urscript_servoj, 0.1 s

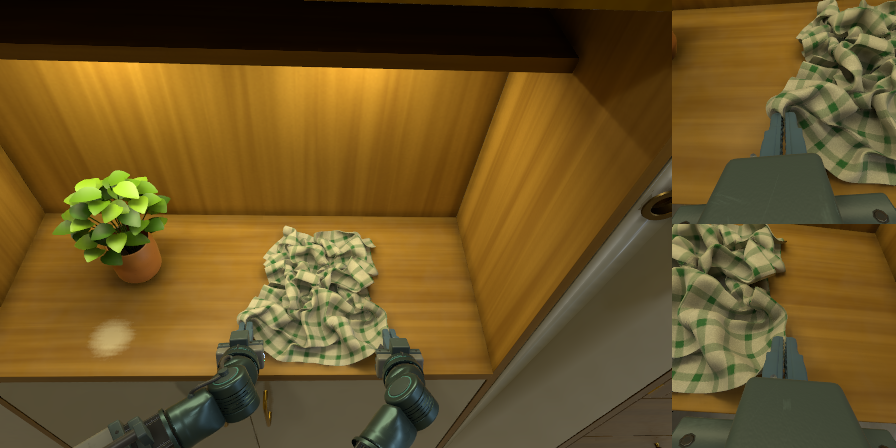R joints -6 91 99 38 -53 -52, 771 19 913, 56 55 -62, 70 -71 0, 2. L joints -11 3 9 -48 -67 71, 576 235 914, 51 60 -62, 76 -65 0, 3. Torso joints 573. Camera 350 -182 1803, 48 42 -77, 69 -72 4
servoj([-0.0991, 0.091, 0.099, 0.6660, -0.9166, -0.9162]) # right
rq_move(249) # right
servoj([-0.1883, 0.003, 0.009, -0.8321, -1.1724, 1.2379]) # left
rq_move(246) # left
set_torso([0.573])

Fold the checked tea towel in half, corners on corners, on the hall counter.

servoj([-0.0513, 0.103, 0.111, 0.7223, -0.9280, -0.9818]) # right
rq_move(255) # right
servoj([-0.2113, 0.003, 0.009, -0.8745, -1.1976, 1.2741]) # left
rq_move(254) # left
set_torso([0.571])
